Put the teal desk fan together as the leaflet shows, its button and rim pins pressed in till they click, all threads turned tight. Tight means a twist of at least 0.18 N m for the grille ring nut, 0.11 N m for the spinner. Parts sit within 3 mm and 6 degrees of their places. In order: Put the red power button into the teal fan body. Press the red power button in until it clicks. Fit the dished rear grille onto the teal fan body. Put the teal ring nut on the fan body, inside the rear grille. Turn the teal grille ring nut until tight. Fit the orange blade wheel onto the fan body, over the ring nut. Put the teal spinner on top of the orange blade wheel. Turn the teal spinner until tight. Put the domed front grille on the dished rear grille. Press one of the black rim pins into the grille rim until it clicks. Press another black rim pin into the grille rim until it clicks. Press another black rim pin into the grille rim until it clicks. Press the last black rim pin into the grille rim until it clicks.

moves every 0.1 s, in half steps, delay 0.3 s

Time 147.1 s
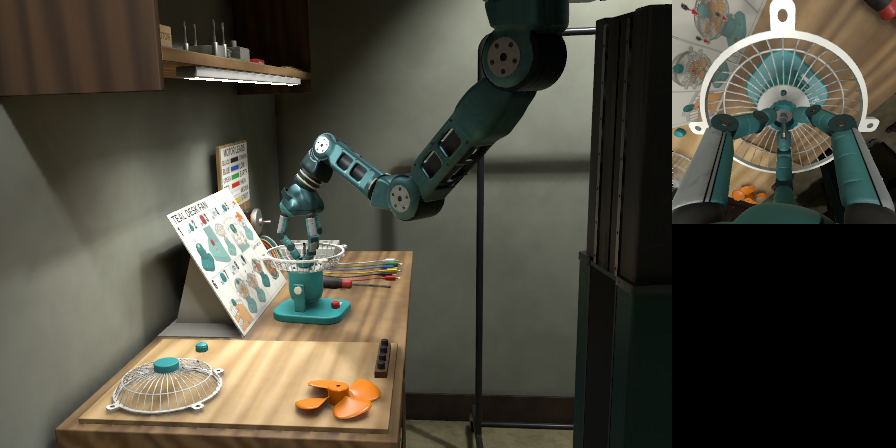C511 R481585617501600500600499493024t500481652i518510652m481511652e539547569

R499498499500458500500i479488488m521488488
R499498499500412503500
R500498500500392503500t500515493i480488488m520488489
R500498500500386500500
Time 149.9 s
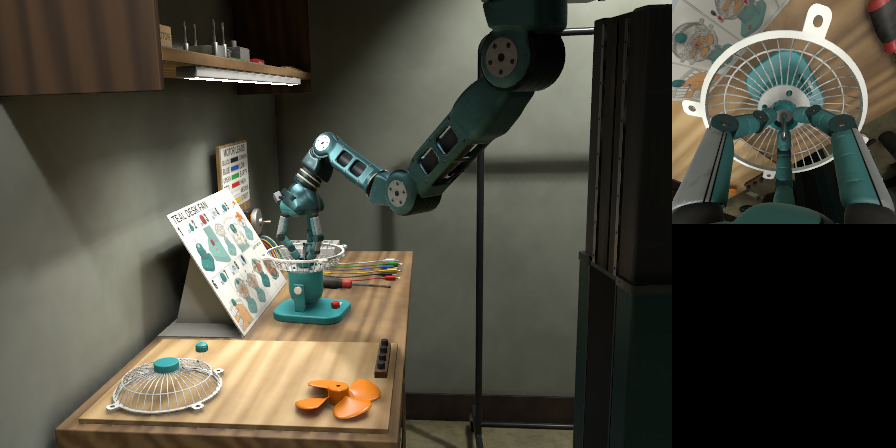C511 R481585617500600500595499530024t500481652i518510653m482511652e538545571

R499508499499436501500i485491492
R499514499499486499500t500510496i486492493m514492493
R499516499499542499500
R500518500500586500500
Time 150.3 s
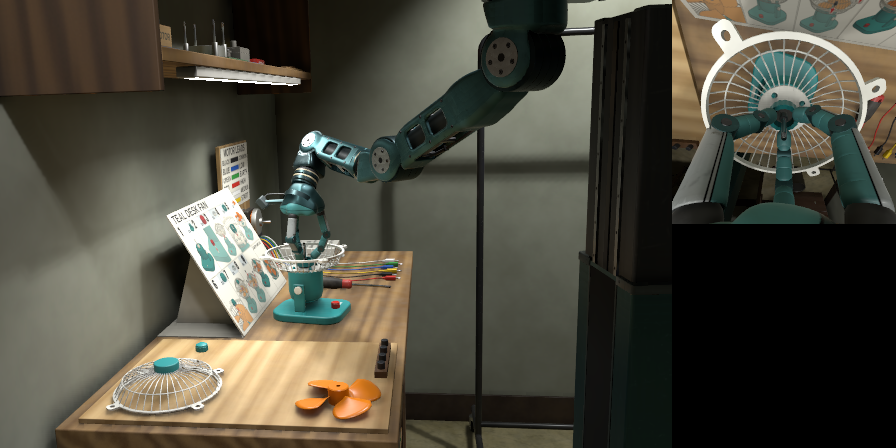C511 R481585617500600501546499589024t500481652i518510653m482511652e531530581

R500518500500610500500
R500518500499616499500t500509496m513493494
R499518499500618500500i487492494
R499518499500618500500
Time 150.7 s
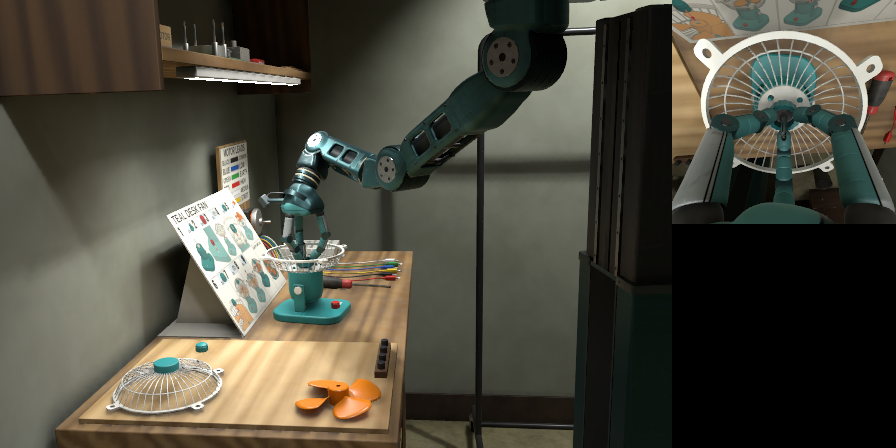C511 R481585617500600501576500566024t500481652i518510652m482511652e533534579

R499518499500618500500
R499516499500612500500
R499516499501574501500
hold
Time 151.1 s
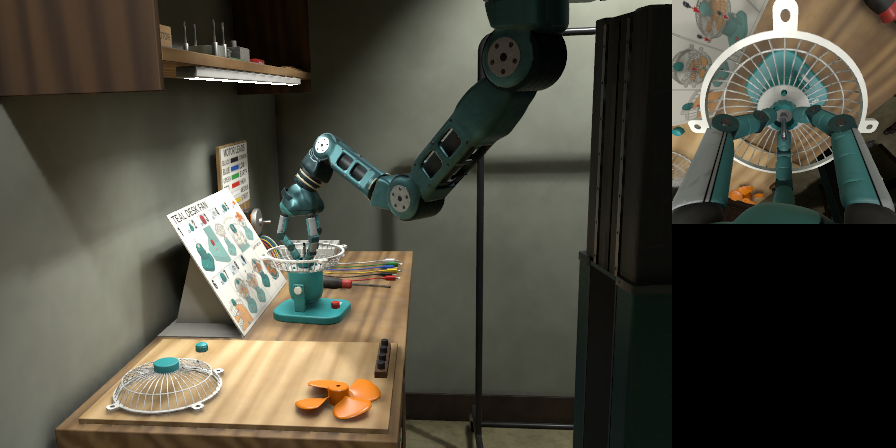C511 R481585617501600500599499485024t500481652i518510652m482511652e539547569

hold
hold
R497506500
R497498500499494501500
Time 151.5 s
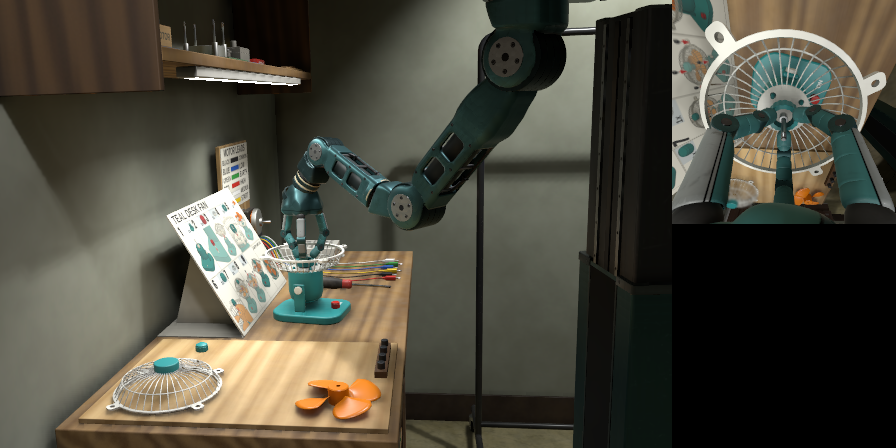C511 R481585617500600500584500445024t500481652i518510652m482511652e538551564

R499498499499456501500
R499496499501418501500
R499496499501400501500t500508496i488493494m512493494
R500498500500394503500t500507497i489494495m511494495
R500498500499394501500m510494495
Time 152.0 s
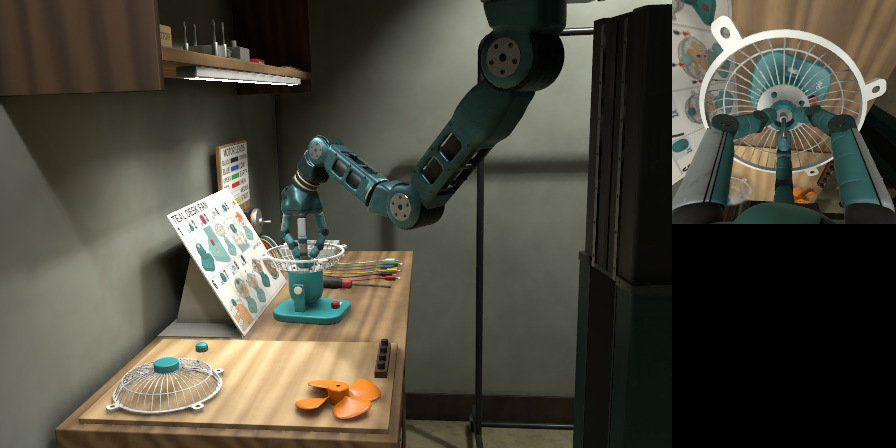C511 R481585617501600499587499451024t500481652i518510653m482511653e539550565

R500498500499392501500i490494495m509495495
R499498501499392501500t500506497
R499498499500400500500m509495496
R499506499500440500500m510494495
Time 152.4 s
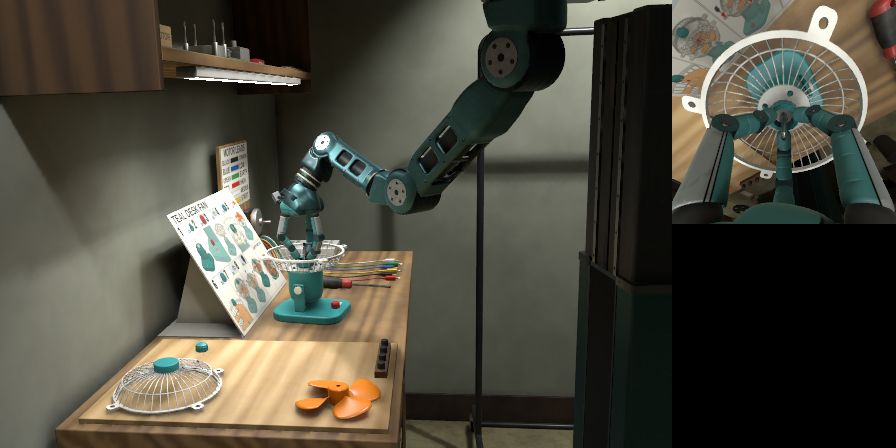C511 R481585617501600500594499533024t500481652i518510653m482511653e537543573

R499512499500488500500t500508497i488493494m512493495
R499514499500544500500t500510496i486492493m514492493
R500516500500586500500t500511495i484491492m516491492
R500516500500604500500m515491492
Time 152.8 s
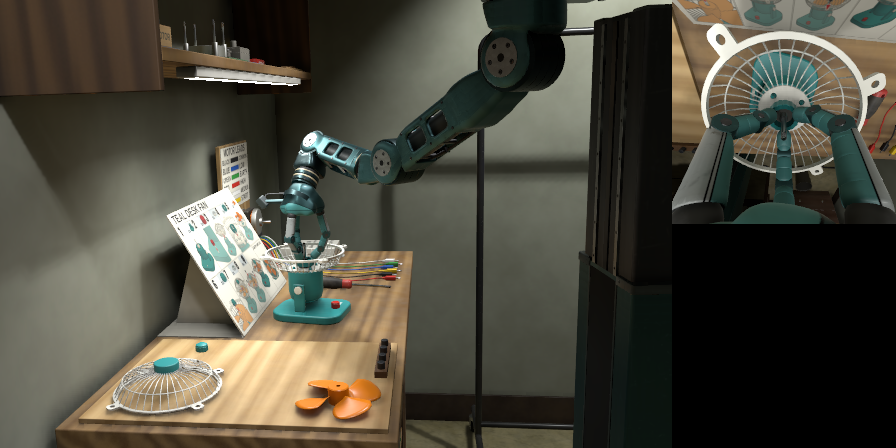C511 R481585617500600500553500585024t500481652i518510653m481511652e531530581

R499516499500608500500t500510495i485491492
R499516499499610501500m514492493
R499514499499610501500
R499514499500610500500t500512495i483490491m516491492
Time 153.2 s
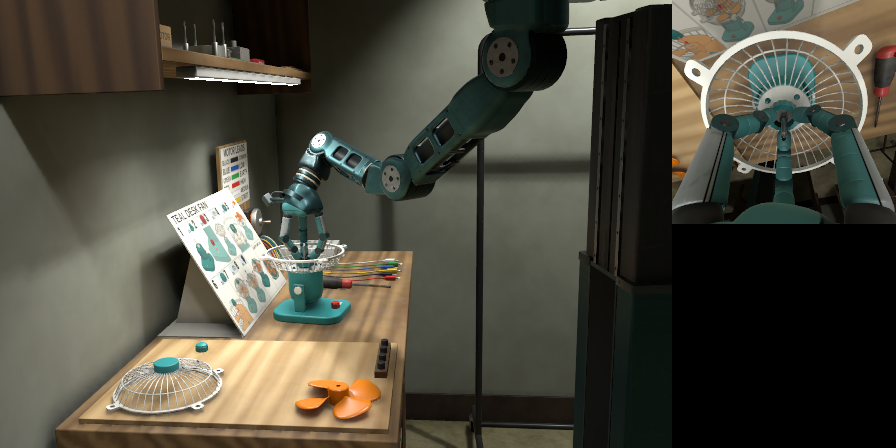C511 R481585617500600501587499549024t500481652i518510653m481511652e536540575

R499514499500602500500t500513494i482490490m518490490
R499506499501564501500
R499500499501516501500
R499498499500462500500
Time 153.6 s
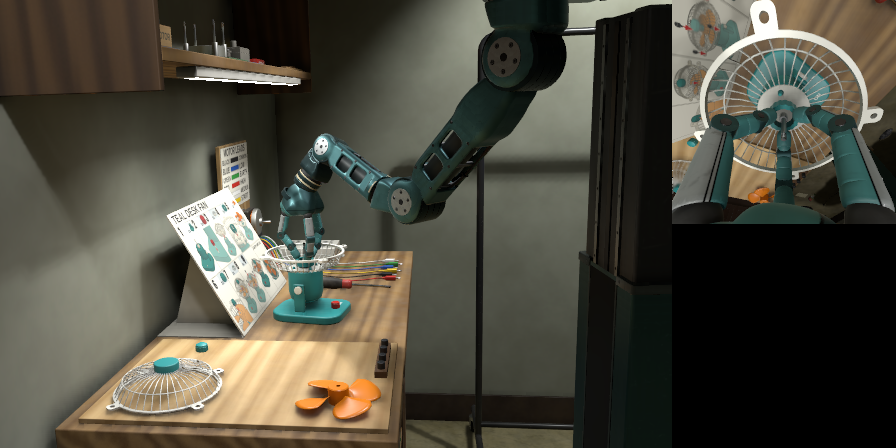C511 R481585617501600500596499470024t500481652i518510652m481511652e539549566

R499498499499420501500
R500498500500398503500
R500498500500394503500
R499498499500392500500
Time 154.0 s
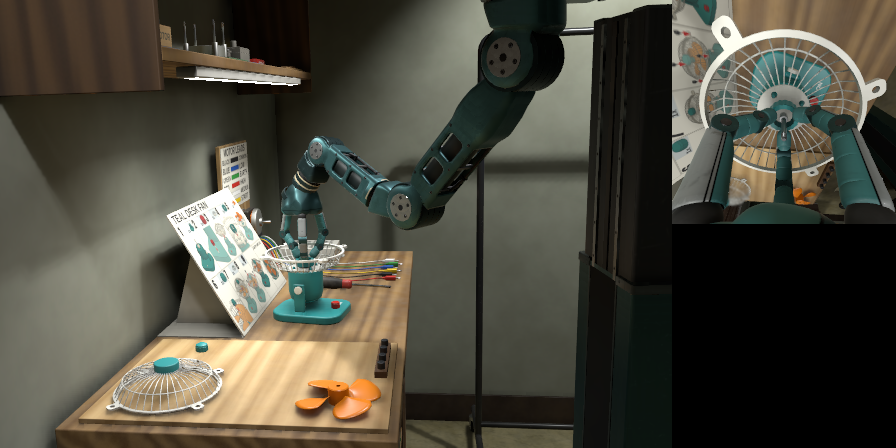C511 R481585617501600500590499457024t500481652i518510653m482511652e539550565

R499498499500394500500
R500498500499394501500m517490491
R499500499499402501500
R499506499500440500500
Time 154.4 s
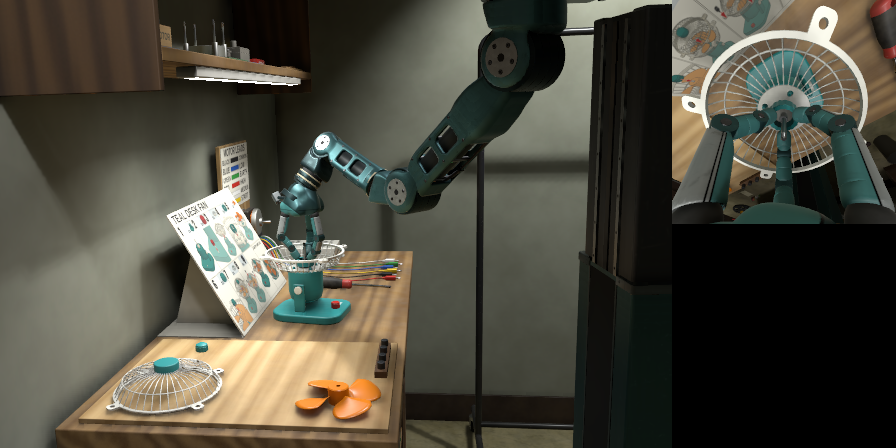C511 R481585617501600500594499534024t500481652i518510653m482511652e537543573

R499512499500486500500
R499514499500542500500t500512495i483490491
R500516500500584500500
R500516500499604499500
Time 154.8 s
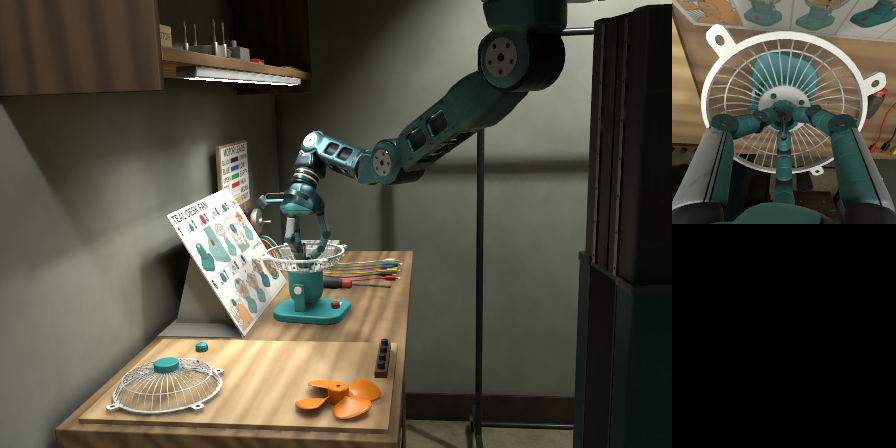C511 R481585617500600500554500584024t500481652i518510652m482511652e532530581

R499516499499610499500
R499516499500610500500m516491491
R499516499501610501500i484491492m516491492
R499516499501610501500t500511495
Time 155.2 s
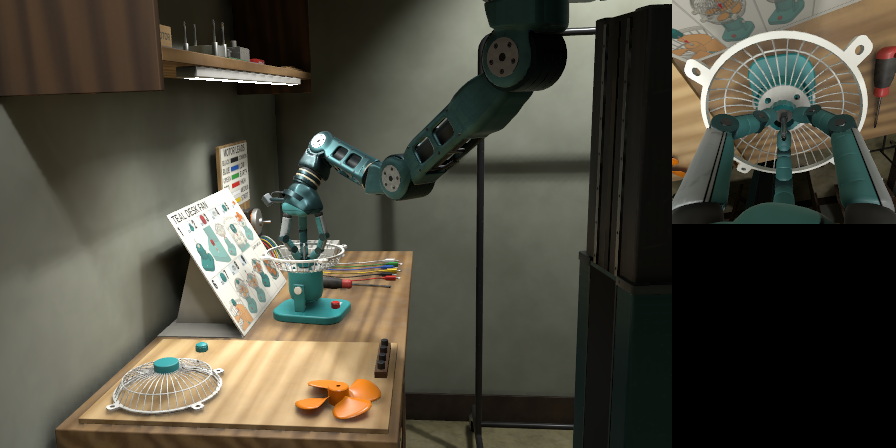C511 R481585617501600500587499549024t500481652i518510653m482511652e536540575

R499514499500604503500
R497506500500564503500
R497500500500514500500
R499498499500462500500
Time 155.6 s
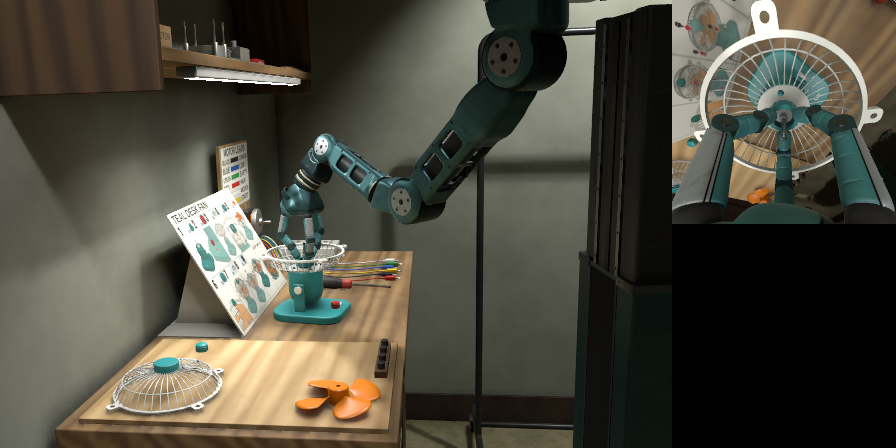C511 R481585617501600500598499480024t500481652i518510653m482511652e539549566

R499498499501420501500i485491492m515492492
R499498499501400501500t500510495
R500498500499394501500t500510496i486492493m514492493
R500498500499392501500
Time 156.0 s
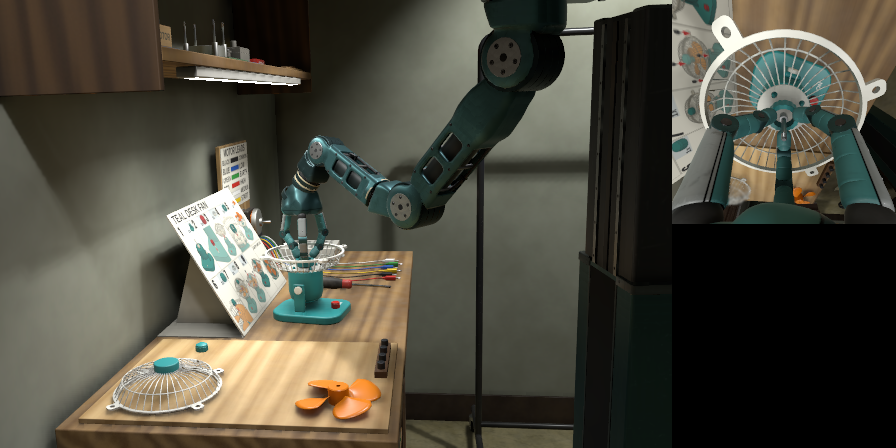C511 R481585617501600500590499457024t500481652i518510653m482511652e539550565

R500500500499392501500
R500500500500394500500
R499500499500402500500t500508496i488493494m512493494
R499506499500440500500m511494495
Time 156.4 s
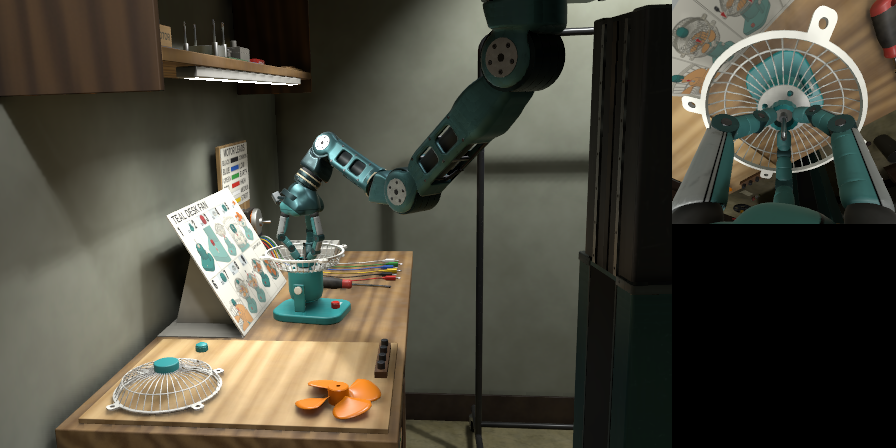C511 R481585617501600500594499534024t500481652i518510653m482511652e537543573

R499514499499486501500t500507497i489494495m510494495
R499516499500542500500m511494495
R499516499499584499500t500509496i487492493m513492493
R500518500499604499500t500510496i485492493m514492493
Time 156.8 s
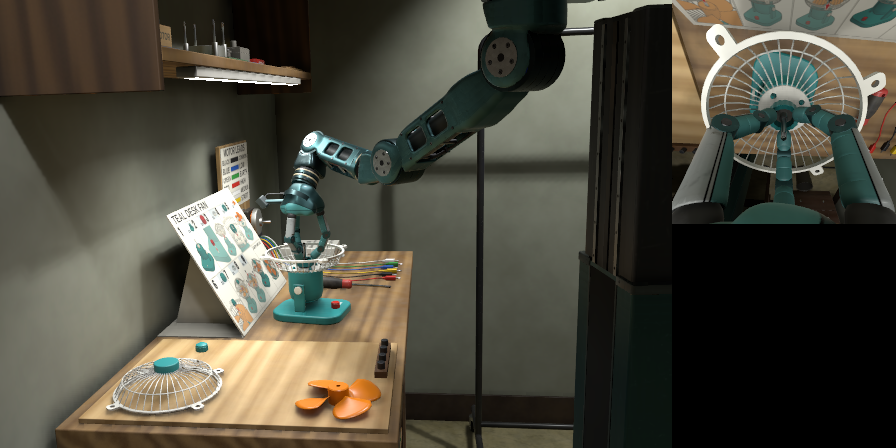C511 R481585617500600500554500584024t500481652i518510653m482511652e532530581

R499516499500610500500t500510495i485491492
R499516499500610500500t500512495i484491492m516491492
R499516499499610501500i483490491
R499516499500610500500t500513494i482490490m517490491
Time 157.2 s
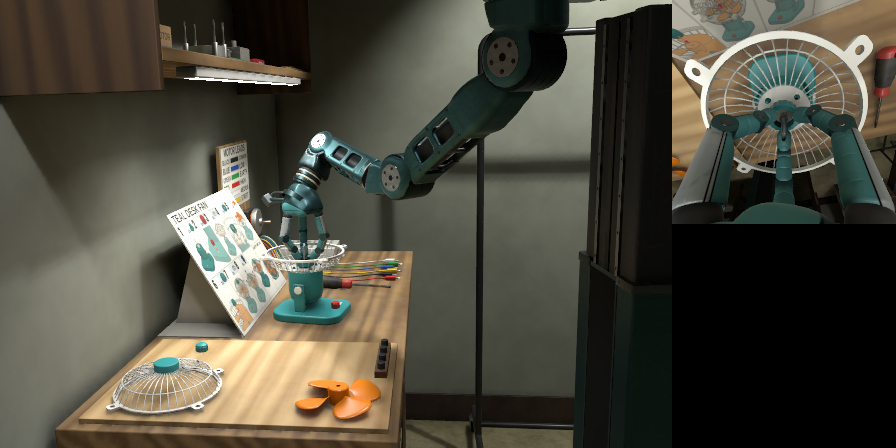C511 R481585617500600500582500557024t500481652i518510652m481511652e536540575

R499516499500602500500
R497516500501566501500
Rt500512494i483490491
hold
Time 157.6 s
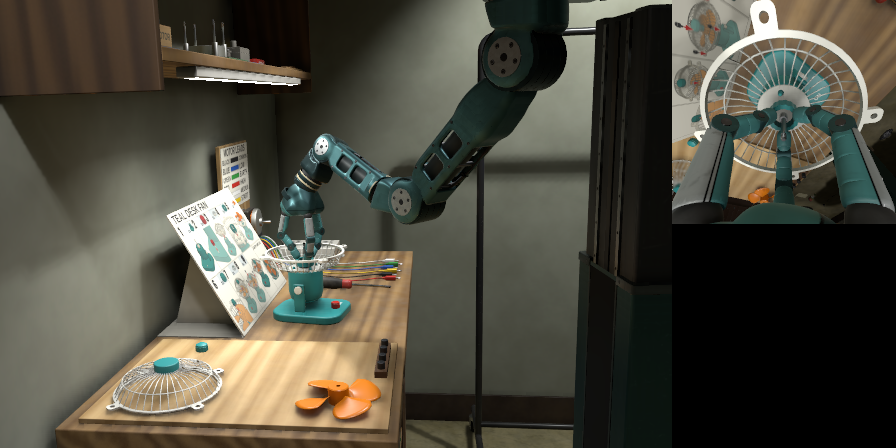C511 R481585617501600500596499470024t500481652i518510652m481511652e539549566

hold
R497506500
R497498500500494500500t500513494i482490490
R499496499499458501500m518490490
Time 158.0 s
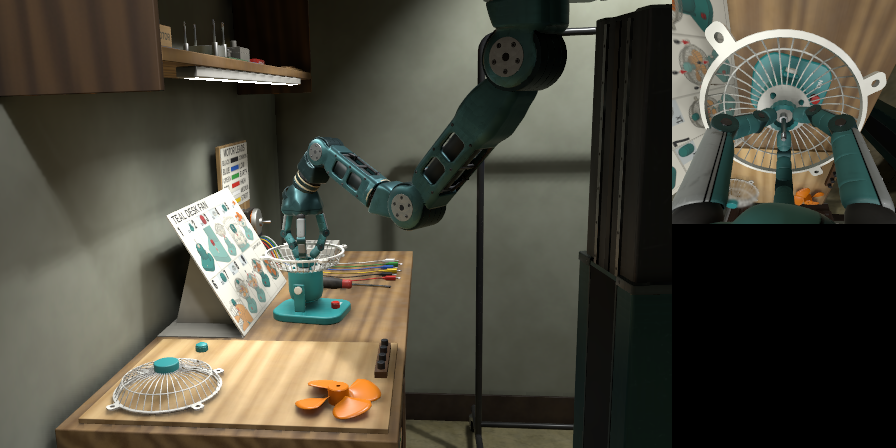C511 R481586617500600500584500445024t500481652i518510652m481511652e538551564

R500496500500420503500
R499496499500402503500m517490491
R499496499501396501500
R499498499500396500500
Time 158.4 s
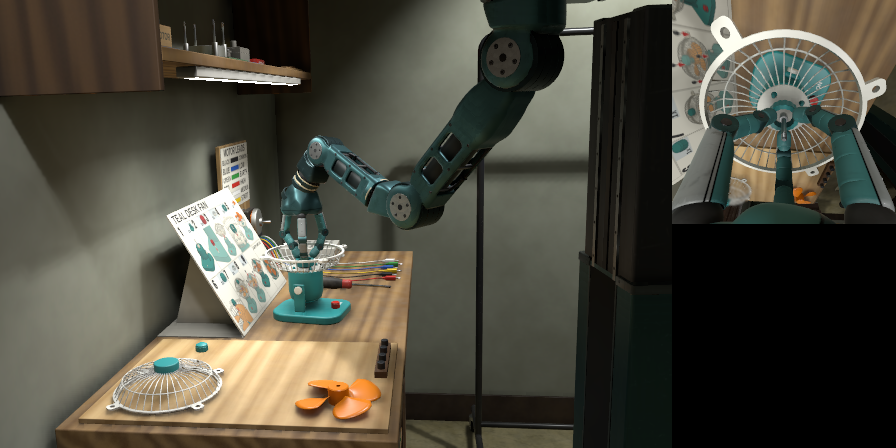C511 R481585617501600499590499457024t500481652i518510652m482511652e539550565

R500498500499396501500t500512494i483490491m516491491
R500498500499396501500
R499498499500404500500
R499504499500442500500
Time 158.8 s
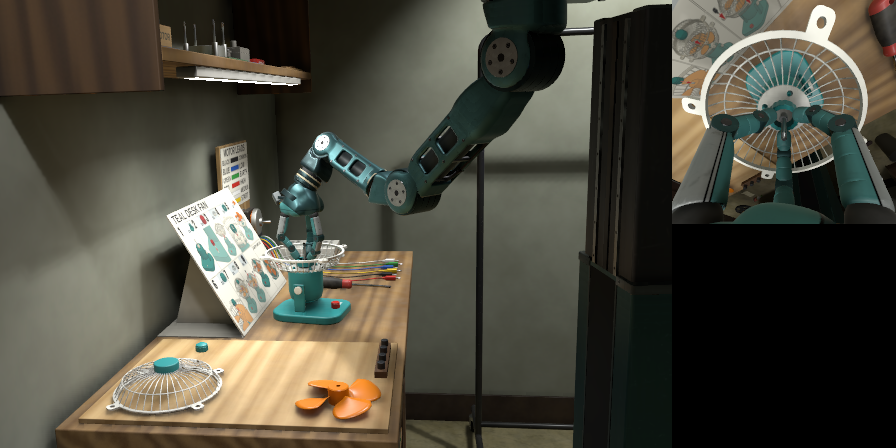C511 R481585617501600500595499531024t500481652i518510652m482511652e537543573

R499512499499488501500
R499514499500542500500
R499516499500582500500t500513494i482490490m517490491
R500516500499600499500t500514494i481489490m518489490
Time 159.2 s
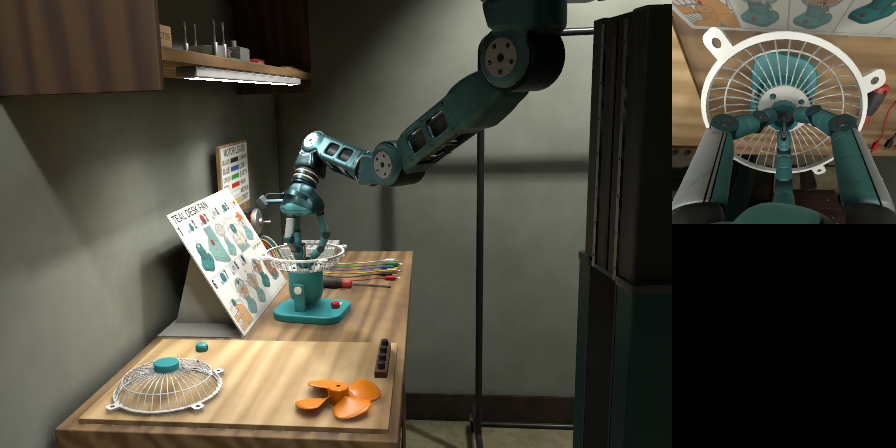C511 R481585617500600500557500582024t500481652i518510652m481511652e532531580

R500516500499608499500
R499514499500608500500
R499514499500608500500
R499514499499608501500
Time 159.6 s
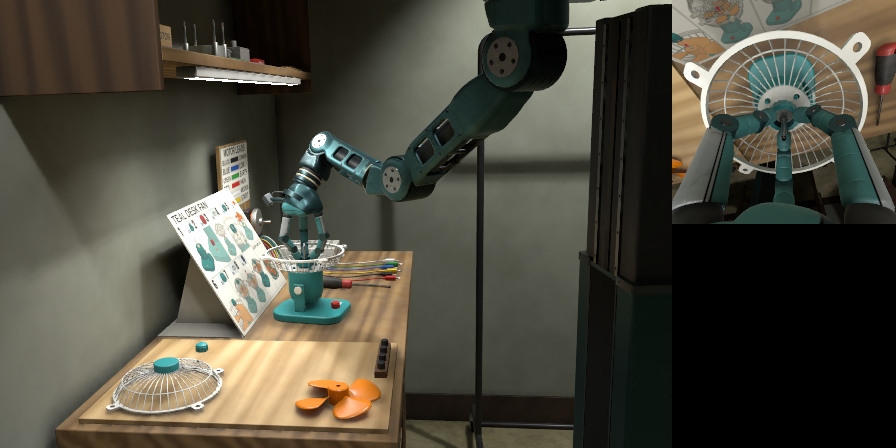C511 R481585617500600501588499547024t500481652i518510652m481511652e536540575

R499514499501600501500
R499506499501562501500t500513494i482490490m517490491
R497500500500514500500
R497498500500462500500t500512494i484491491m516491491
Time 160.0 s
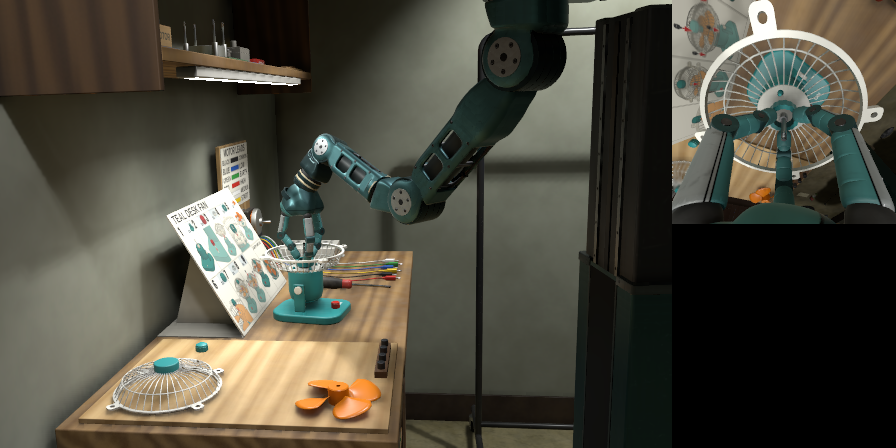C511 R481585617501600500595499469024t500481652i518510652m481511652e539549566

R499498499500422503500t500511495m516491492
R500498500500402503500i484491492
R500498500500396500500
R499498499500396500500
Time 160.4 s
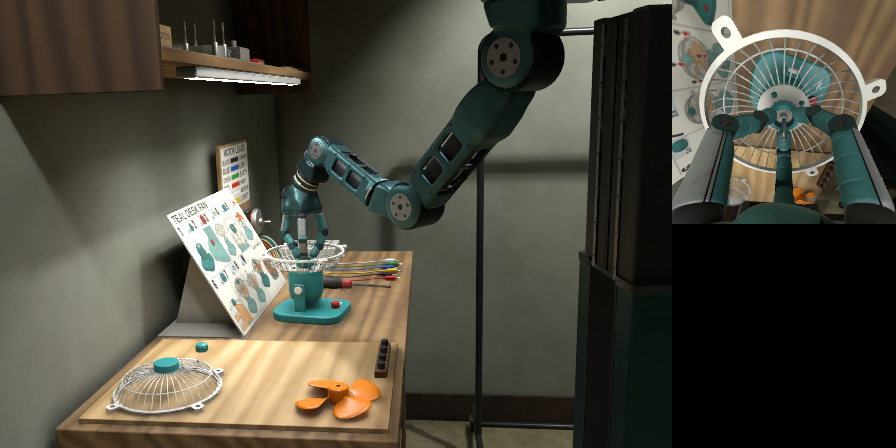C511 R481585617501600500590499457024t500481652i518510652m481511652e539550565

R500498500499396501500
R500498500499396501500t500510496i485492493m514492493
R499500499500404500500i486492493
R499506499500440500500t500509496m513493494
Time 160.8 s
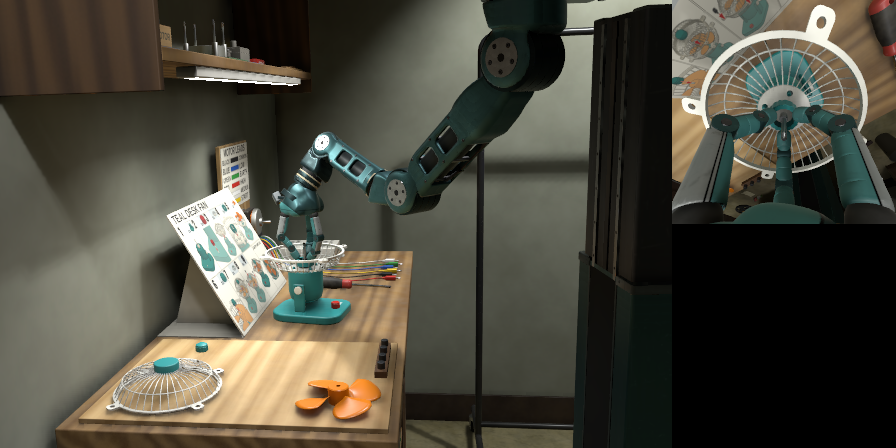C511 R481585617501600500595499531024t500481652i518510653m482511652e537543573

R499512499499488501500t500508496i488493494m512493494
R499516499500542500500t500507497i489494495m510494495
R499516499500584497500i490494495
R500516500499602499500t500508496i488493494m512493494
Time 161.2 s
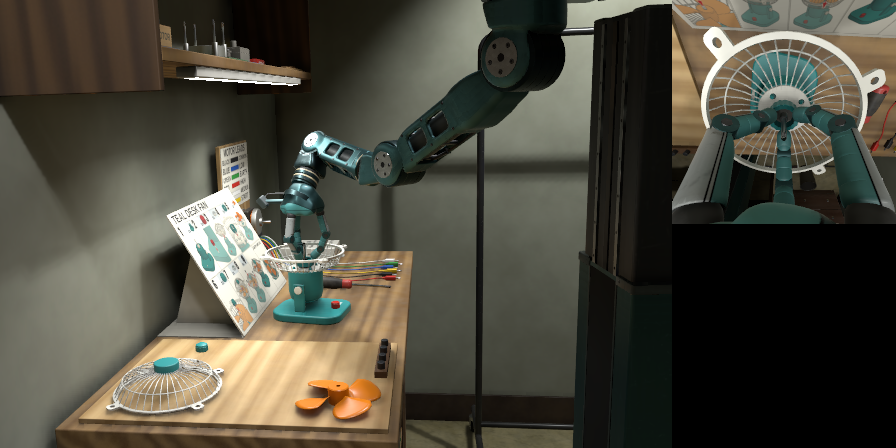C511 R481585617500600500556500583024t500481652i518510653m482511652e532531580

R500516500500606500500t500509496i487492493m513493494
R499516499500608500500t500510496i485492493m514492493
R499516499500608500500t500513494i482490490m518490490
R499516499501608501500t500514494i481489490m519489490
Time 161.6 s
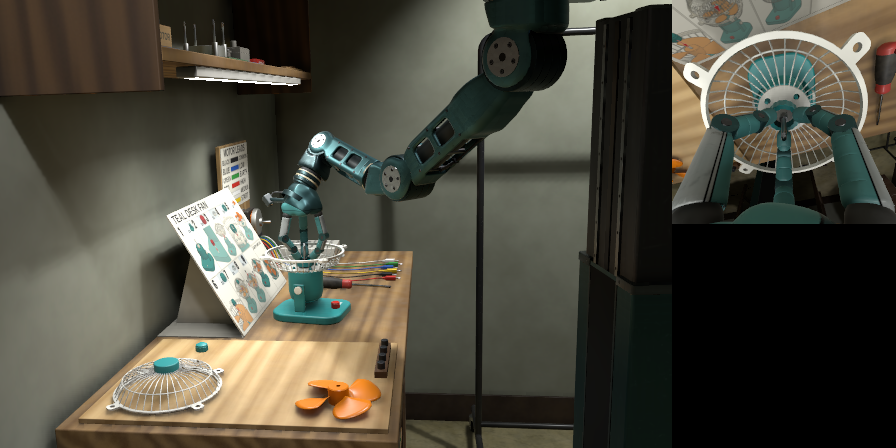C511 R481585617501600501584499555024t500481652i518510652m481511652e536540575

R499514499501600501500
R499506499500562503500
R497500500500516500500i482489490m518490490
R499498499500462500500t500512494i483490491m516491491
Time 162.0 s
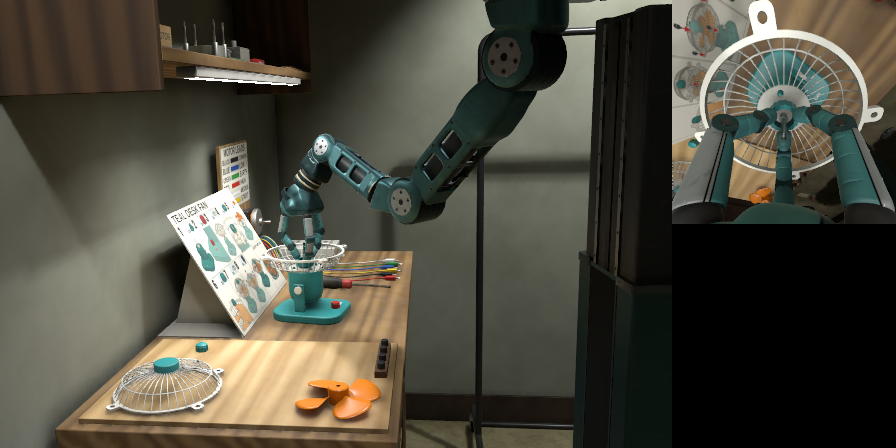C511 R481585617501600500598499479024t500481652i518510652m481511652e539549566

R499498499501420501500t500510495i485491492m515492492
R500498500499402501500i486492493m513492493
R500498500499398501500t500509496i487492494m513493494
R500498500500396500500
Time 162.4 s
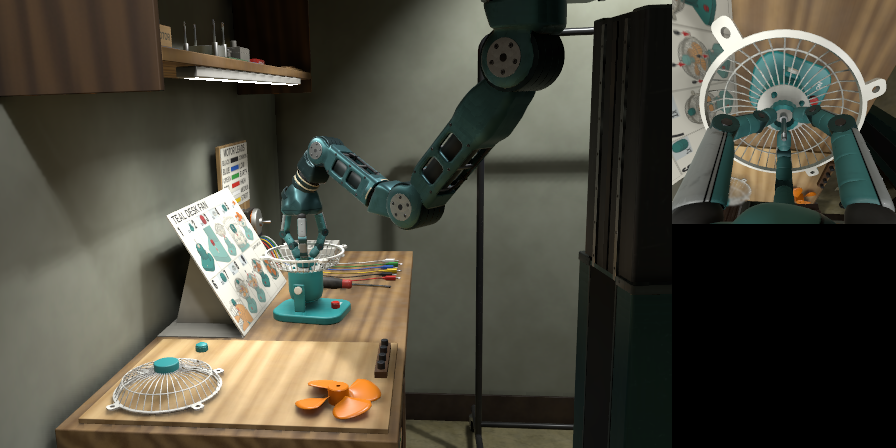C511 R481585617501600500590499457024t500481652i518510653m482511652e539550565

R500500500500396500500
R500500500499396501500
R499500499499404501500t500508496i488493494m512493494
R499506499499442501500m511494494
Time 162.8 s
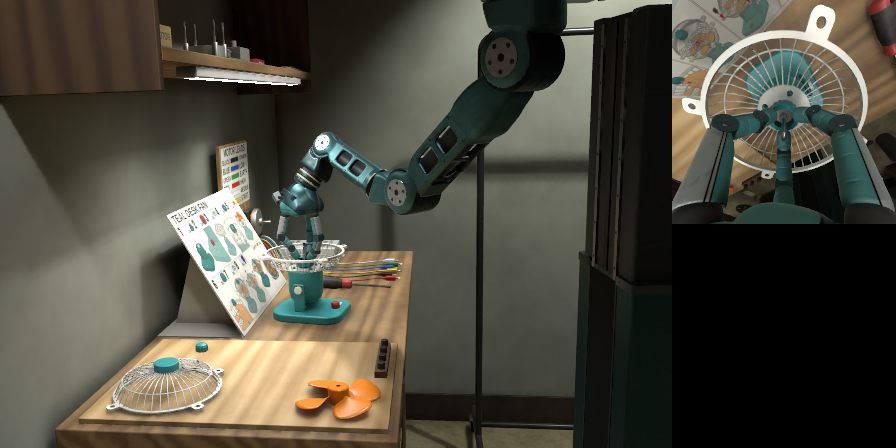C511 R481585617501600500595499532024t500481652i518510653m482511652e537543573

R499514499500488500500t500507497i489494495m511494495
R499516499500540500500t500508496i488493494
R500516500499582499500t500511495i484491492m516491492
R500518500499602499500t500512494i483490491m517490491
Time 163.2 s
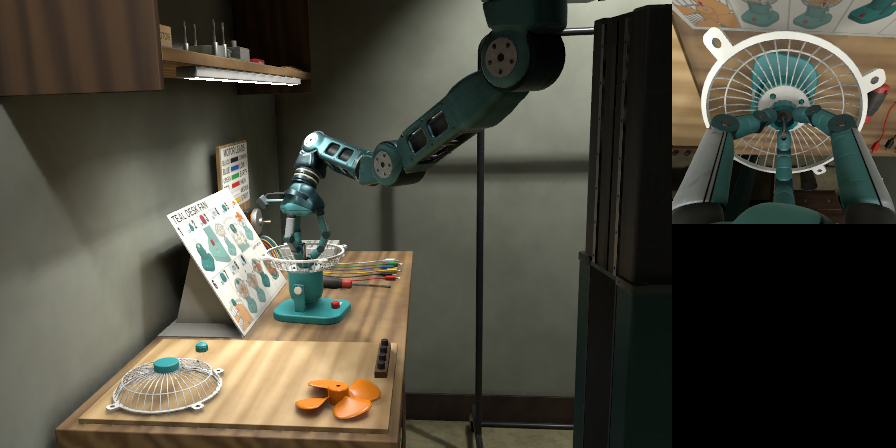C511 R481585617500600500557500582024t500481652i518510653m481511652e532531580

R499516499500608500500t500513494i482489490m518490490
R499516499500608500500
R499516499499608501500t500514493i481489489m519489489
R499516499500606500500
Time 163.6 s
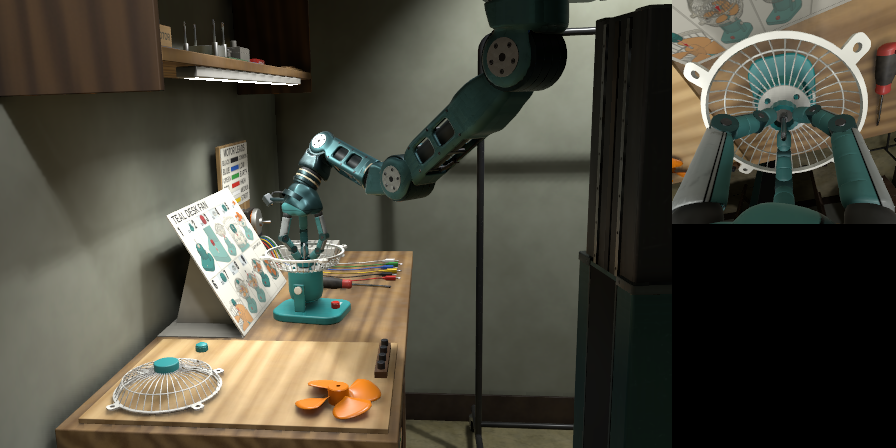C511 R481585617500600500589499547024t500481652i518510652m481511652e536540575

R499516499500600500500
R497516500501564501500t500515493i480488488m520488489
Rt500516492i479488487m521488488
Ri478487487
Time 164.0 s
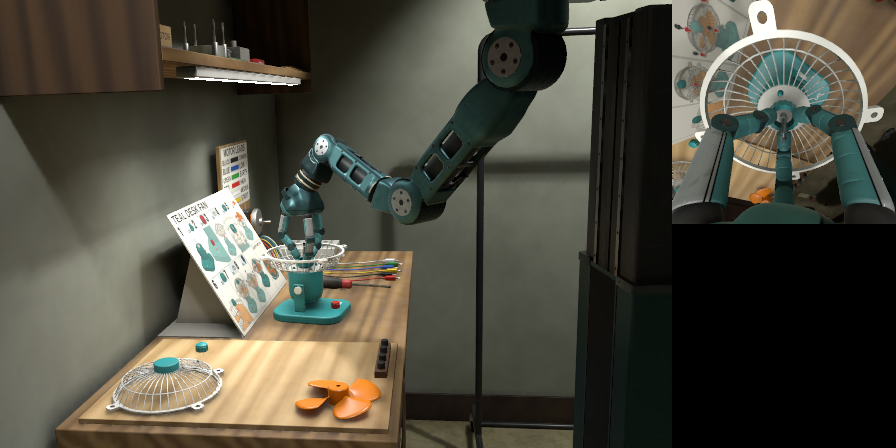C511 R481585617501600500595499470024t500481652i518510652m481511652e539549566

R497516500499502501500
hold
hold
R497506500
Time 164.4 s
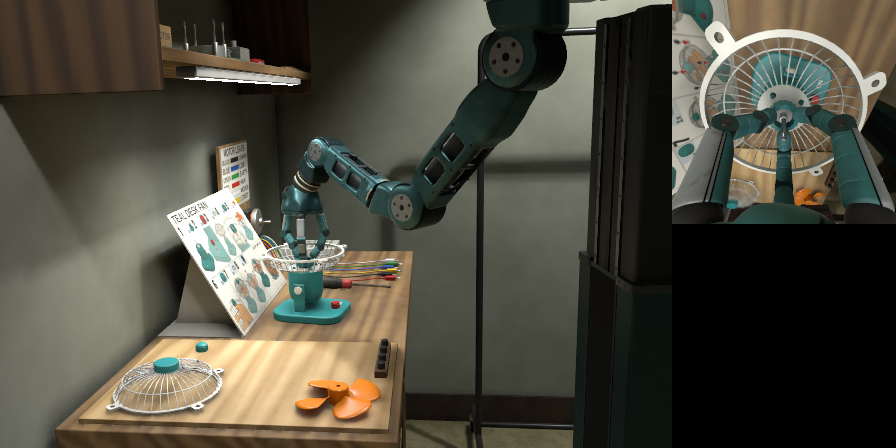C511 R481586617500600500584500445024t500481652i518510652m481511652e538551563

R497498500500492500500
R499498499500452500500
R499498499501412501500
R500498500500392503500t500515493i479488488
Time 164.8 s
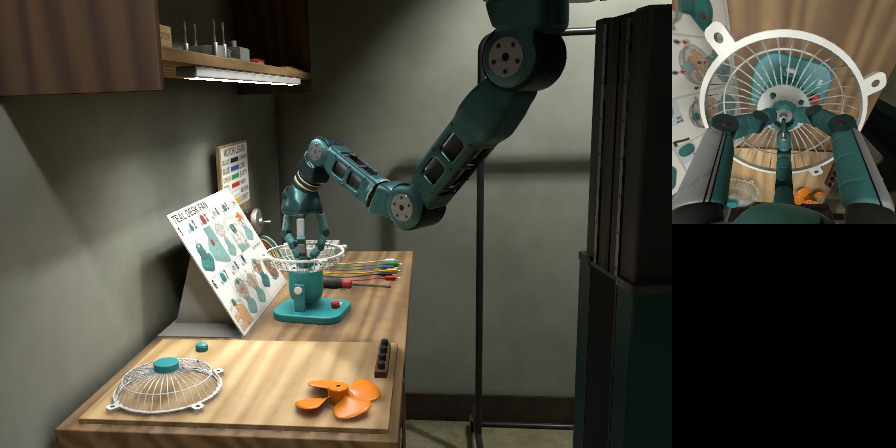C511 R481586617500600500583500445024t500481652i518510652m481511652e538551564

R500498500499386501500
R500498500500386500500
R500498500500386500500i480488489m520489489
R500498500499386501500
